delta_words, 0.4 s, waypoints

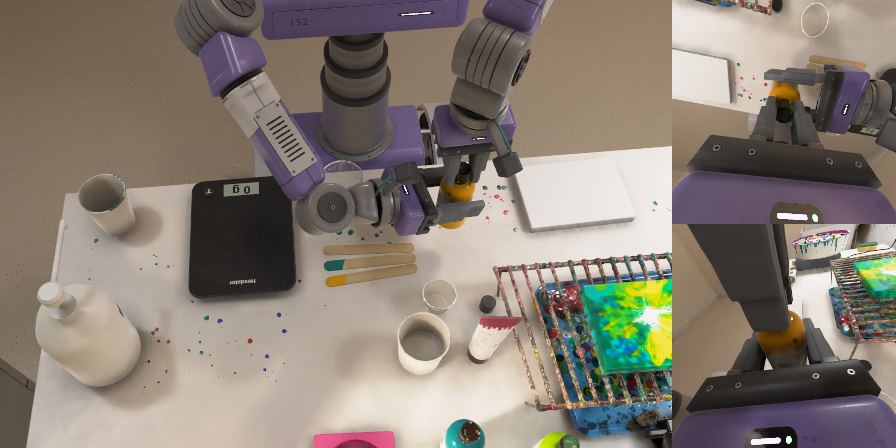R 179 809 535, 93 23 28, 29 0 -96, 52. L 164 752 531, 0 100 0, -99 0 -12, 24. Camera 941, -1 86 51, 100 2 0

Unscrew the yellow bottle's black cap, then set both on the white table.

R left 1 cw 1 close 10 L right 0 ccw 17 close 24
